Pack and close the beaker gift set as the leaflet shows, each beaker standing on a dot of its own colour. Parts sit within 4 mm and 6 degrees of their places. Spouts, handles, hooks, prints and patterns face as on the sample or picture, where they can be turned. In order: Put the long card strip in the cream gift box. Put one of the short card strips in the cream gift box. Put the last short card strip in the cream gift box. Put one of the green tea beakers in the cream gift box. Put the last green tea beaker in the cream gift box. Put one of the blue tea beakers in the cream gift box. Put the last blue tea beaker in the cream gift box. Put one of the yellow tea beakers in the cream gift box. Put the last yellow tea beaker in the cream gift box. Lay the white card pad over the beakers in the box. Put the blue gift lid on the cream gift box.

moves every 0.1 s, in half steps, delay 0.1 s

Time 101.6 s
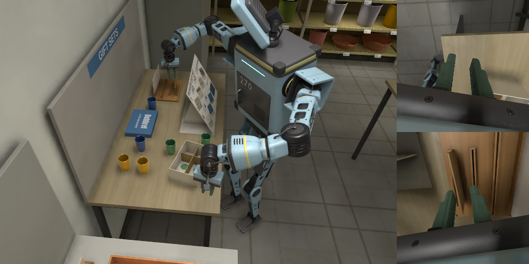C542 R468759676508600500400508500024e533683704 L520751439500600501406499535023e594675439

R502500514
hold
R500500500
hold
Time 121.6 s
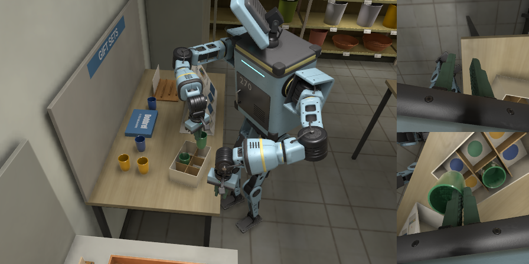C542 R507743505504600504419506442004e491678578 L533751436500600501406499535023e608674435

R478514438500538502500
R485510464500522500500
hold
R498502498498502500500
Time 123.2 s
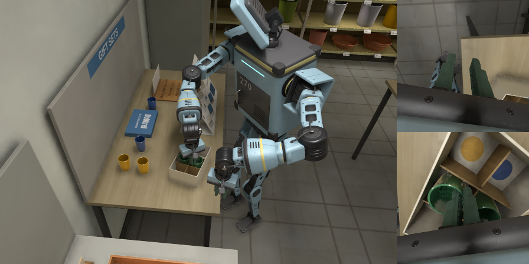C542 R503771496504600503409505458004e501694568 L533751436499600501406499535023e608674435

hold
hold
R500502500500500500519
hold
hold
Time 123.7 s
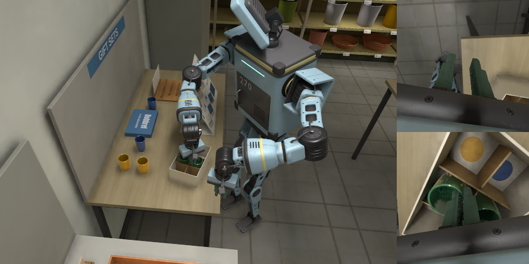C542 R503771496505600503409506458013e501695568 L533751436500600501406499535023e608675435

hold
R500488500
R500464500
R487446510
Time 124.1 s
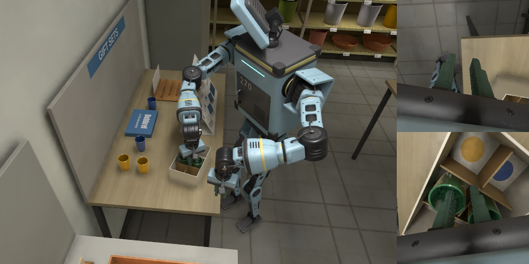C542 R503769496504600503409505458023e500693568 L533751436500600501406499535023e608675435

R463444525500500502500
R433456545498500502500
R408472558498500502500
R395488567499500504500
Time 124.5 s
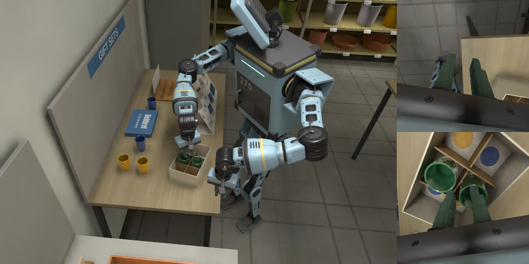C542 R493758502503600502409504458023e491686578 L533751436499600501406499535023e608674435

R392492570499500504500
R392492570499500504500e466484565
R392494570497500504500
R394496570497500506500
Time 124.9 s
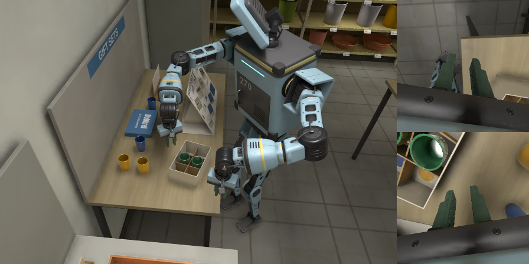C542 R470756517500600501409500458023e484684592 L533751436499600501406499535023e608674435

R394500570
R397498565499500504500
R407500560499500504500
R426500550499500504500
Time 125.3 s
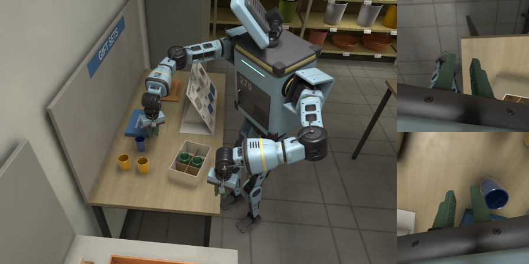C542 R448756532497600499409497458023e480684602 L533751436499600501406499535023e608674435

R446500535
R468500520
R487500508500502502500
hold
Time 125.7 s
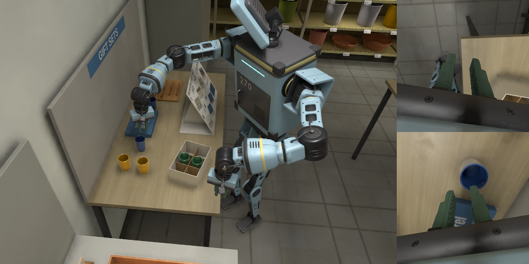C542 R438756539496600499409495458023e480685604 L533751436499600501406499535023e608674435

hold
hold
R504524498
R505546495500498500500
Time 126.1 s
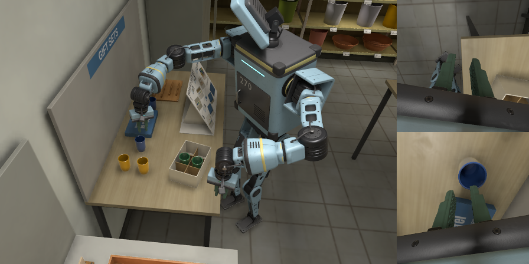C542 R438756539495600498409494459023e480686604 L533751436499600501406499535023e608674435

R503556496
R500550498
R500544498
R500534500
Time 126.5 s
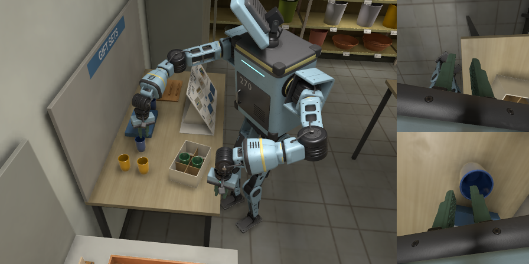C542 R438768538495600499409495458023e481692601 L533751436500600501406499535023e608674435

R500520500
hold
hold
hold
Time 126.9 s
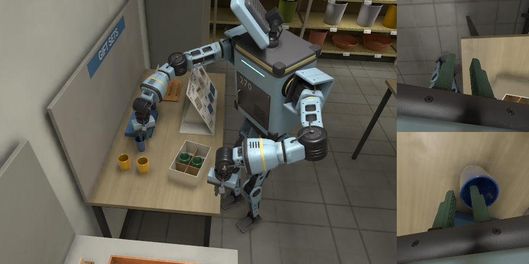C542 R438771538495600499409495458023e482693600 L533751436499600501406499535023e608674435

R500500500500500500476
hold
hold
hold
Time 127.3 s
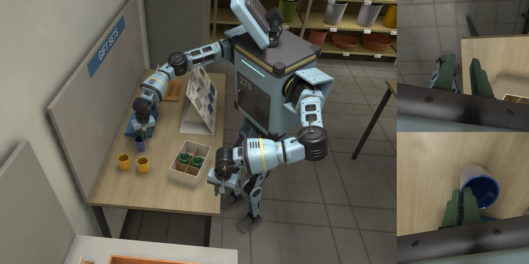C542 R438771538495600499409495458005e482693600 L533751436499600501406499535023e608674435

R500488500
R500466500
R507442493
R522426481
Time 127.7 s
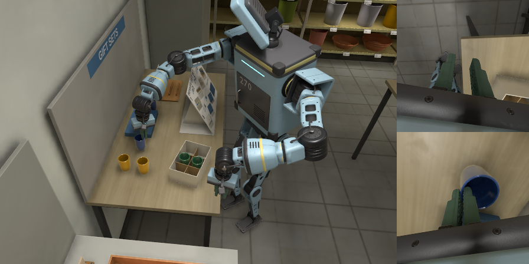C542 R439765538495600498409494458005e481690602 L533751436499600501406499535023e608674435

R546430462
R569442439
R585456425
R591458420e518470449
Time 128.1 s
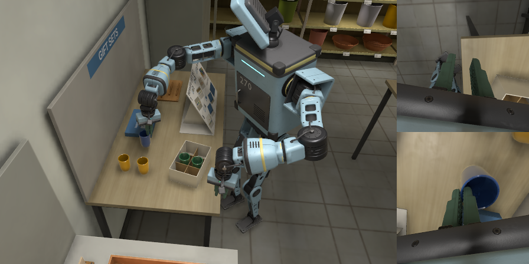C542 R452752526494600498409494458005e481682597 L533751436500600501406499535023e608674435

R591466422
R589472422
R593484420500500498500
R592486416
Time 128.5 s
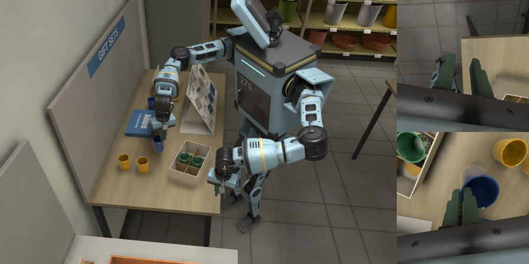C542 R472746509495600498409495458005e487679584 L533751436500600501406499535023e608674435

R587494423
R580498430
R564500444
R545500460
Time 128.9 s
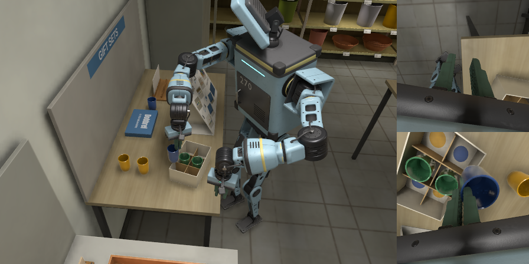C542 R488745494495600499409495458005e497679570 L533751436500600501406499535023e608674435

R525500477
R511500491
hold
hold
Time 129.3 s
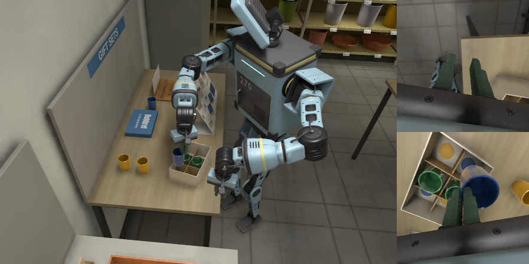C542 R492745491495600498409495458005e500680568 L533751436499600501406499535023e608674435

hold
R500520502
R500544502498502502500
R500562500
R498566500
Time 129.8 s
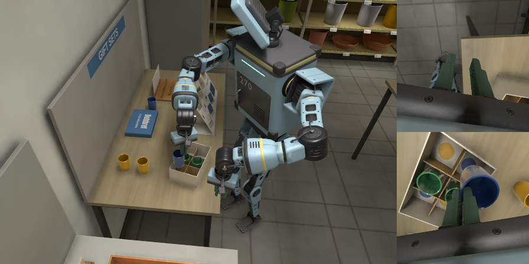C542 R492751491494600498409494459005e500684567 L533751436500600501406499535023e608674435

R500570500
R500568500
R500558500
R500542500
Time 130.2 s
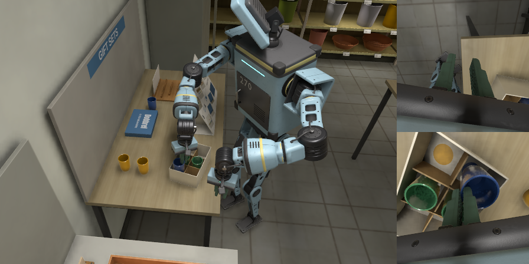C542 R492766491494600498409494459005e503692566 L533751436500600501406499535023e608674435

R500522500
R500506500
hold
hold
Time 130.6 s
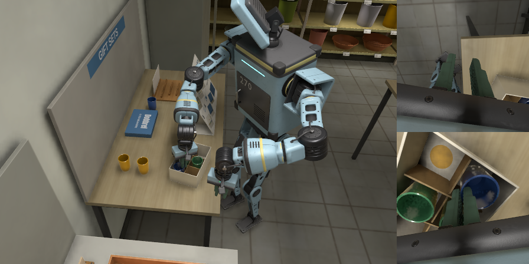C542 R492770491494600498409494459005e504694566 L533751436499600501406499535023e608674435

R498500500500500500519
hold
R500500500
hold
R500488500
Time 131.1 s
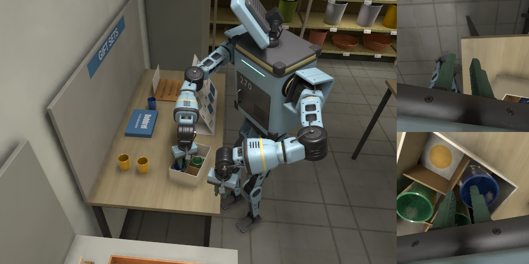C542 R492770491494600498409494459024e504694566 L533751436500600501406499535023e608674435

R500466500
R494450515500498500500
R483446538502496500500
R468458570502494498500
